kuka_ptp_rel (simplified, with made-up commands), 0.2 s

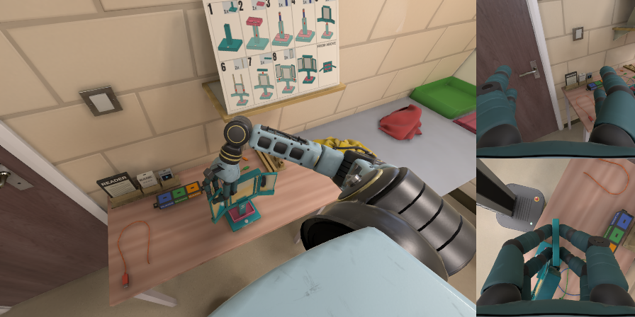R joints 15 51 -25 115 80 -89 24, 384 -185 248, -9 46 -88, 97 23 2, 1, tips 19 -8 130, 19 9 131, -19 8 131, -19 -9 130. L joints -10 14 72 123 -73 94 -148, 336 425 477, 84 -54 -7, -54 -83 -16, 112, tips 19 66 131, 19 -66 131, -19 -66 131, -19 66 131. Torso joints 839. Base. Head -39 50. Camera 112 -48 776, 50 -41 -76, -63 -78 0

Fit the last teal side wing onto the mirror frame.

R: PTP_REL {A1 -0.48, A2 -0.11, A3 -0.28, A4 -0.29, A5 -0.47, A6 0.59, A7 -0.42}
R: GRIP(0.0)
